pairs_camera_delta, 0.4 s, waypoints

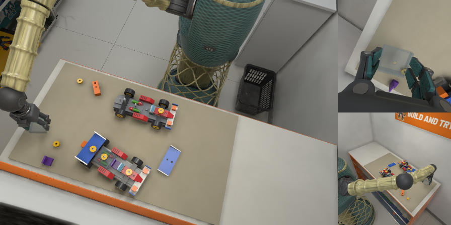R -559 49 986, -12 41 91, 99 2 12, 67. Base. Camera 1083, 11 -40 -91

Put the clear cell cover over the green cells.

position x=+52 y=-27 z=-21 rotation rx=+0.0 ry=+1.3 rz=+2.6 grip=-10 | base forward=+0 left=+0 turn_left=+0.0
